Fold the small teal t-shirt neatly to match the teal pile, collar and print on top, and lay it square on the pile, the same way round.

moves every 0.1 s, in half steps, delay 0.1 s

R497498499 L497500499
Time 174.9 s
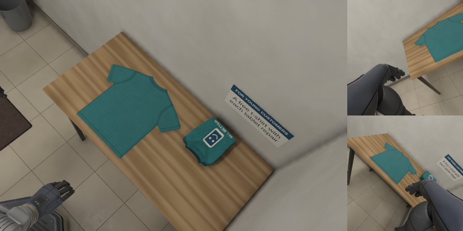C567 R429764281500600500555500584096t515488623i521606624m504606625r487607622l472604602e398774217 L364765361500600500445500416096t515512623i521394624m504394625r487393622l472396602e331768290

B502500499
R497500499 B508499498
B516497496
B524495493
B531494491
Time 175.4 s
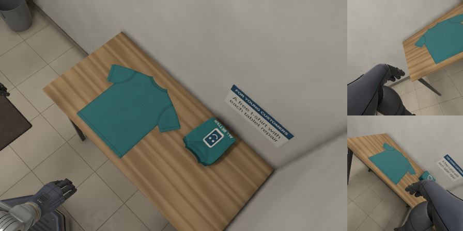C567 R433763284500600500556500583096t515488623i521606624m504606625r487607622l472604602e402774221 L369764364500600500444500417096t515512623i521394624m504394625r487393622l472396602e336768295

B537494490
L501500502 B543493488
B548491487
B552490486
B555490485
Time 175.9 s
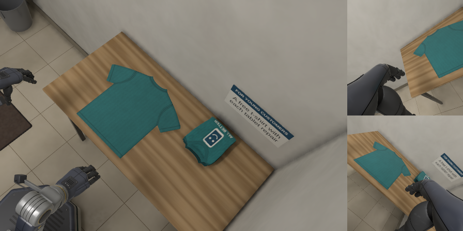C567 R452764297500600500560500580096t515488623i521606624m504606625r487607622l472604602e418774236 L393764381500600500440500420096t515512623i521394624m504394625r487393622l472396602e356768312

B557490483
B558489483
B558489484
B557490484
B555490485
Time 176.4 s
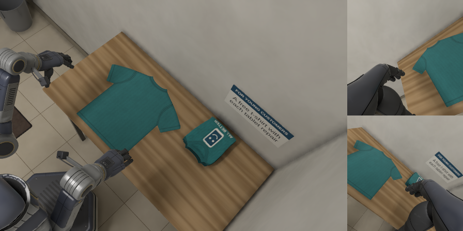C567 R478764313500600500565500576096t515488623i521606624m504606625r487607622l472604602e440774253 L424765400500600500435500424096t515512623i521394624m504394625r487393622l472396602e383768334

B552491486
B548492487
B542493488
B536493489
B530494491
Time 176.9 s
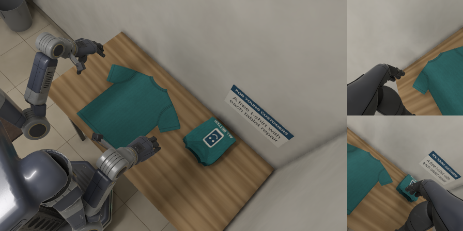C567 R501764325500600500569500573096t515488623i521606624m504606625r487607622l472604602e458774266 L451765414500600500431500427096t515512623i521394624m504394625r487393622l472396602e405768349

B523496493
B515498496
B508499498
hold
hold
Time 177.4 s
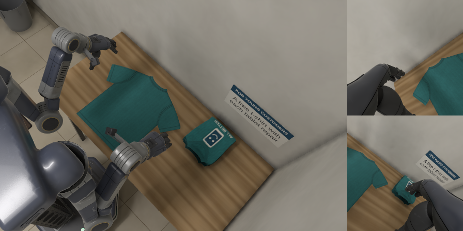C567 R505764327500600500569500572096t515488623i521606624m504606625r487607622l472604602e463774270 L457764417500600500431500428096t515512623i521394624m504394625r487393622l472396602e412768354

hold
hold
hold
hold
hold
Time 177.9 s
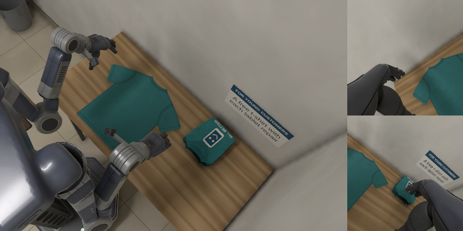C567 R506764327500600500569500572096t515488623i521606624m504606625r487607622l472604602e463774270 L457765417500600500431500428096t515512623i521394624m504394625r487393622l472396602e412768354

hold
hold
R497504499e502504499 L497504499
R498514501e502514499 L498514501e501514502
R497528499e502528499 L498528501e503528501
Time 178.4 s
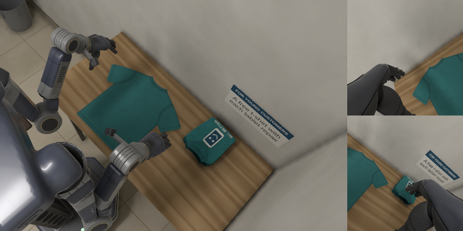C567 R506765327500600500569500572096t515488623i521606624m504606625r487607622l472604602e463776270 L457766417500600500431500428096t515512623i521394624m504394625r487393622l472396602e411770354

R497542499e493542504 L497540499e497540499
R497552499e477550516 L497550499e490546499
R497548499e480548514 L497548499e493544500
R497540499e497542502 L497542499e498542501
R497540499e498540501 L497540499e500540500
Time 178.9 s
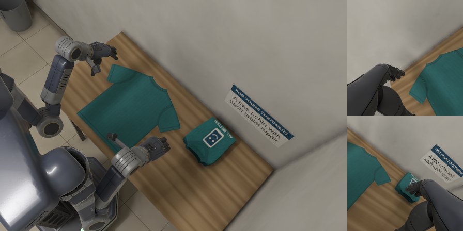C567 R506779327500600500569500572096t515488623i521606624m504606625r487607622l472604602e460788272 L457780417500600500431500428096t515512623i521394624m504394625r487393622l472396602e410782354

R497540499e500540500 L497540499e500540500
R497540499e500540500 L497540499e500540500
R497538499e503540498 L497538499e503540501
R497536499e507540496 L497536499e504538500
R497536499e509538495 L497536499e504538500
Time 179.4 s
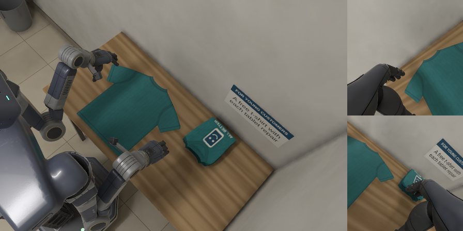C567 R506789327500600500569500572096t515488623i521606624m504606625r487607622l472604602e460799272 L457790417500600500431500428096t515512623i521394624m504394625r487393622l472396602e410793353

R497530499e520534486 L497530499e510536501
R497518499e529522483 L498518501e513524502
hold
hold
hold
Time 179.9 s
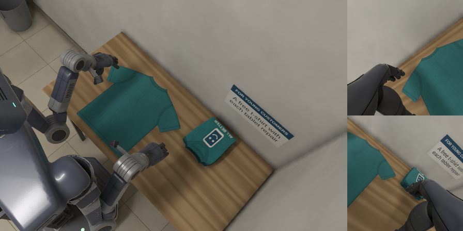C567 R506794327500600500569500572096t515488623i521606624m504606625r487607622l472604602e464804270 L457794417500600500431500428096t515512623i521394624m504394625r487393622l472396602e412798354

hold
R497500499 L497500499
Le495504507
Le485512522
Le478516534
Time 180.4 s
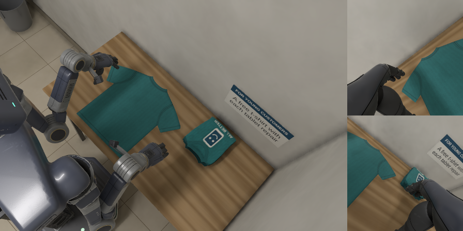C567 R506794327500600500569500572096t515488623i521606624m504606625r487607622l472604602e464804270 L457794417500600500431500428096t515512623i521394624m504394625r487393622l472396602e410799356

Le475514537
Le476512535
Le480510533
Le481510532
Rt500501500i500499500m500499500r500499500 Lt500499500i500501500m500501500r500501500e480508530
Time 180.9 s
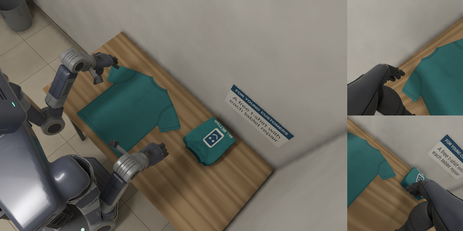C567 R505794327500600500569500572096t515488623i521606624m504606625r487607622l472604602e464804270 L457795417500600500431500428096t515512623i521394624m504394625r487393622l472396602e404803365

R491500505500498500500t500509501i500491501m500491500r500491500l500493504 L498500501t500491501i500509501m500509500r500509500l500507504
R482500513500494500500t500511501i500487501m500488500r500488500l500491505 L497502506500504500500t500489501i500513501m500512500r500512500l500509505
R473502518500492500500t500515501i500486501m500488500r500488500l501491504 L500504512500506500500t500485501i500514501m500512500r500512500l501509504
R471502521500490500500t500513500i500488500m500488500r500488500l501490504 L500506516500506500500t500487500i500512500m500512500r500512500l501510504
R467502526500488500500t500513500i500489500m500488500r500488500l500492503 L500508516499508498500t500487500i500511500m500512500r500512500l500508503
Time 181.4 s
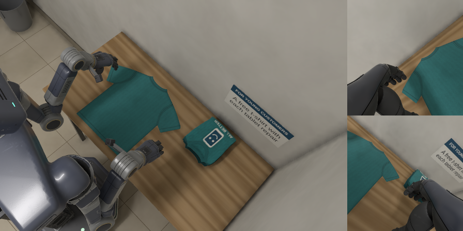C567 R501794331499600500565501576071t515504624i521589626m504592625r488592622l473593607e462805272 L457795419499600500428500430072t515496624i521411626m504408625r488408622l473407607e403803368

R460504530500486500500t500513500i500489500m500488500r500488500l500487502 L501508518499510498500t500487500i500511500m500512500r500512500l500513502
R454504533500484500500t500513500i500488500m500488500r500488500l500487500e491504512 L500508521500510500500t500487500i500512500m500512500r500512500l500513500
R452504537500484500500t500510500i500488500m500488500r500488500l500490499e496502509 L500510521502510499500t500490500i500512500m500512500r500512500l500510499
R451506540502482499500t500499500i500499500m500499500r500493500l500495499e512498500 L501512522502510499500t500501500i500501500m500501500r500507500l500505499
R448506542502480499500t501510498i500494499m500497499r500495500l500495500e527496491 L501512522500512500500t501490498i500506499m500503499r500506500l500505500e495502519
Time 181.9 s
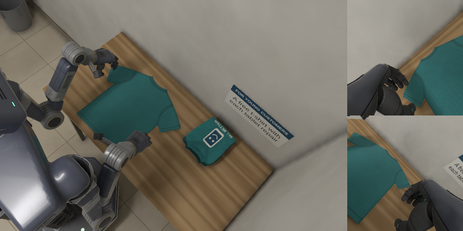C567 R489796341500600500553500585039t515519624i521573626m504575625r488574622l472577609e462806274 L458799425500600500422500438039t515481624i521427626m504425625r488426622l472423609e403803370

R445508541500480500500t500502500i500498500m500496500e526496501 L502512524500514500500t500498500i500502500m500504500r500503500e494500522
R443508545500478500500t500503500m500495500r500498500 L501514525500514500500t500497500m500505500
R439510547500476500500t500499500i500499500m500500501 L501514525500516500500t499500500i500501500m500500501
R437510548501474502500t501516497i500491498m500497499 L502516527499516498500t501484497i500509498m500503499
R437510548501474502500t499500500i500499500m500499500 L503518526501516497500t499500500i500501500m500501500
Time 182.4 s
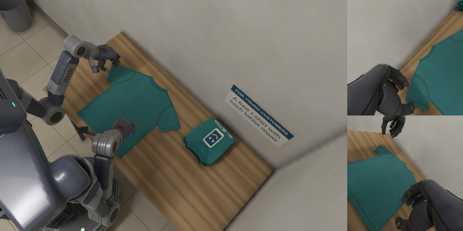C567 R473798353500600500533500595030t516525624i521569625m504572625r488571622l472573609e466806279 L459803432500600499414499450030t515474624i521431625m504428625r488429622l472427609e403802375

R439512547500474500500t500508499i500496499m500496499 L502518524502516499500t501492498i500504499m500504499
R439514547502474499500t499493502i500505501m500500501 L500518523500516500500t499508502i500495501m500500501
R439514547503472501500t500495501 L501518522500518500500t500505501
R440516544501472502500m500501500 L501520522500518500500
R442518543500472500500 L501520522500518500500
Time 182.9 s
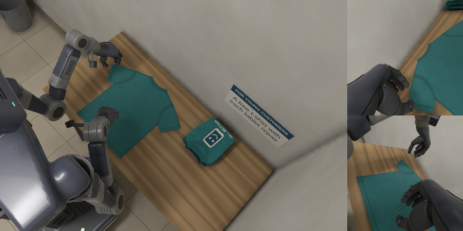C567 R457803366500600499507501600031t515524624i521570625m504570626r488571622l472573609e473805288 L460808439500600500406499465031t515476624i521430625m504429626r488429622l472427609e404801379

R445518541500472500500 L502522520502518499500
R449520539501472502500 L501522518502518499500m500500499
R451522535503472501500 L500522516500518500500
R453522531503472501500 L502520515500518500500
R457522529500472500500 L501522513500516500500
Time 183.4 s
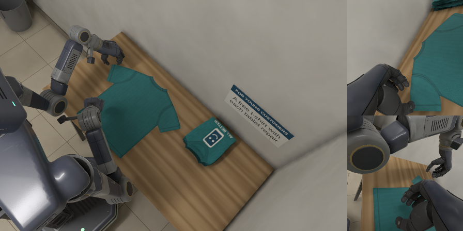C567 R441809378500600500478500597032t515523624i521570625m504571625r488571622l472573609e479802297 L461815445500600500401500484032t515477624i521430625m504430625r488429622l472427609e405799383

R461524529500474500500 L500522512502516499500
R467526526503474501500 L501520509501516497500
R470526520503474501500 L500520507500516500500
R474526515500476500500 L500520507500516500500
R478528515500476500500 L501520506500516500500
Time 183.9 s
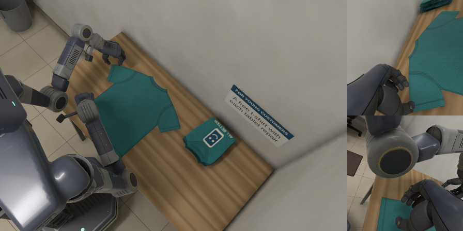C567 R434816384500600499457501590032t515523624i521570625m504571625r488571622l472573609e483800303 L461821448500600500400500498032t515477624i521430625m504430625r488429622l472427609e405798387

R480528514501478502500 L500520504500514500500
R483526510501480502500 L499518503500514500500
R488524507502480499500 L500516500500514500500
R491524505502482499500 L500516500500512500500
R492524502501484502500 L498514501500510500500
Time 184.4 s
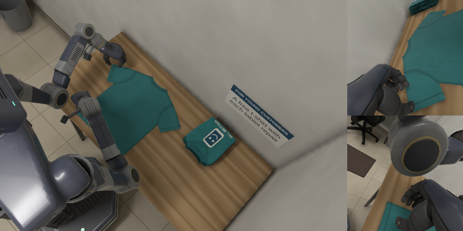C567 R430824387500600500439500580032t515523624i521570625m504571625r488571622l472573609e484799306 L461826449500600500401500511032t515477624i521430625m504430625r488429622l472427609e405797390

R494522501500484500500 L500512500502510499500
R497520502500486500500 L500512500502508499500
R496518500500488500500 L500512500500508500500
R497516499500490500500 L499510498500506500500
R499514498500490500500 L499506498500504500500
